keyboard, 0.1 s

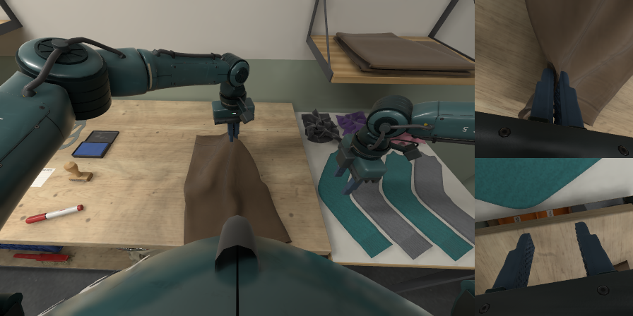R 277 423 288, 1 100 0, 2 0 -100, 46. L -13 411 448, -1 100 0, -98 -1 -20, 4. Base. Head 0 49. Camera 1185, 0 75 66, 100 0 0

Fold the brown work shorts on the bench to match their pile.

L> a10 r7 e1 x4
